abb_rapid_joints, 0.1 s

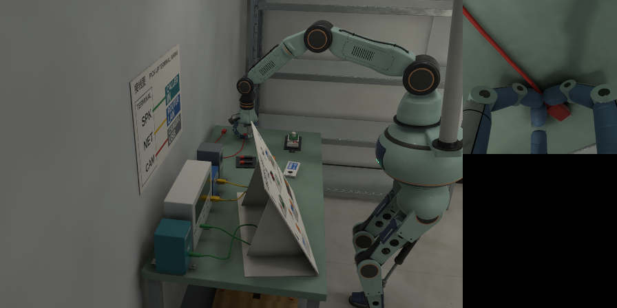R joints 12 62 66 -2 45 56, 605 -144 0, 0 -5 -100, 41 -91 5, 2, tips 0 -5 131, 11 7 131, -9 4 129. Torso joints 297. Base. Camera 375 1609 797, 15 -89 -44, -99 -17 1
MoveAbsJ [11.7,62.4,65.8,-2.3,44.9,55.5], vmax, fine, tool0;
g_MoveTo 1.8;
Set_thumb [0.0,-4.7,130.6];
Set_index [10.5,6.8,130.9];
Set_middle [-8.8,3.5,129.3];
Set_torso [296.9];
Set_base [0.0,0.0,0.0];

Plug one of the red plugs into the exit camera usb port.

MoveAbsJ [11.7,61.8,66.1,-2.2,45.1,55.5], vmax, fine, tool0;
g_MoveTo 0.0;
Set_thumb [0.0,-0.9,128.3];
Set_index [4.6,2.9,126.9];
Set_middle [-4.2,2.3,127.1];
Set_base [0.0,0.2,0.0];
